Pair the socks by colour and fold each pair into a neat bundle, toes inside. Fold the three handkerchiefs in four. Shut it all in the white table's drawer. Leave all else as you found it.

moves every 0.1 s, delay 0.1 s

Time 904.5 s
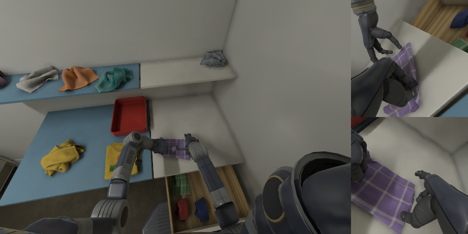C552 R518687334490599499504502600096t514521624i525635606m504642612r488571622l472605602e547631233 L482692331506598517400506500000t513467624i517453624m504454625r488453622l473451609e449631250 E490552

R499505500
R500506500
R499506499
R499506499
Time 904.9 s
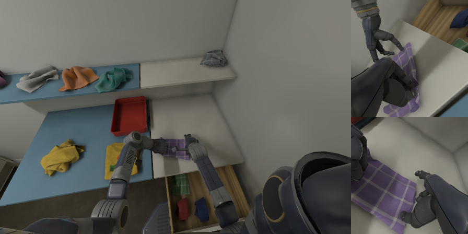C552 R518690335490599498504502600096t514521624i525635606m504642612r488571622l472605602e547631234 L482692331506598517400506500000t513467624i517453624m504454625r488453622l473451609e449631250 E490552

R499505499
R499504499
hold
hold
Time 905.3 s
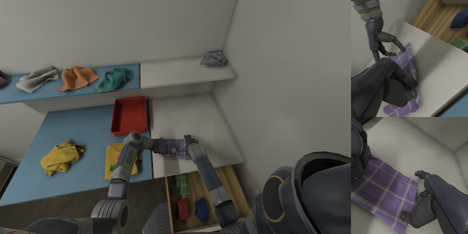C552 R518692335490599498504502600096t514521624i525635606m504642612r488571622l472605602e548631234 L482692331506598517400506501000t513467624i517453624m504454625r488453622l473451609e449631250 E490552

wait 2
R500500499
R500502499
R499503499
R499503499
R499503498
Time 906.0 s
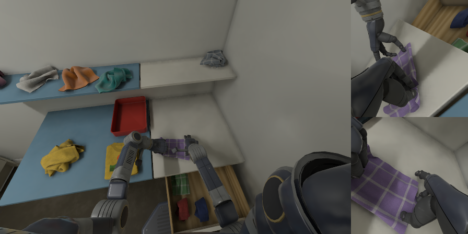C552 R518693335490599499504502600096t514521624i525635606m504642612r488571622l472605602e548631235 L482692331506598517400506501000t513467624i517453624m504454625r488453622l473451609e449631250 E490552

R499504498r500501500
hold
hold
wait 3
R498504498499499501500
